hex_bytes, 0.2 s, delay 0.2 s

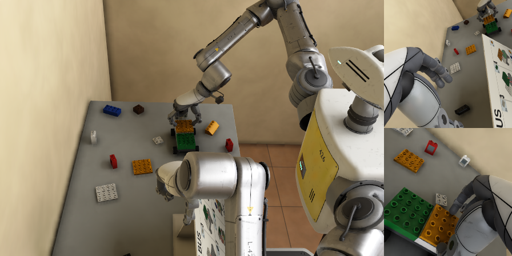R 28 1012 1161, -1 100 -3, -99 -2 -12, 34, tips 14 16 125, 16 85 126, 7 48 69, -11 46 62. L 13 706 556, 0 100 0, 48 0 -88, 67, tips 12 -9 134, 25 -92 136, 7 -92 135, -11 -43 71. Base. Camera 1076, 4 66 75, 100 -6 0

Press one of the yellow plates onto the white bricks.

8007FB7FE800800800D1880080F7FA8037E48008008007DF80080F7E18068027FD8008008005B1800800800800800800800800800800800800800800800
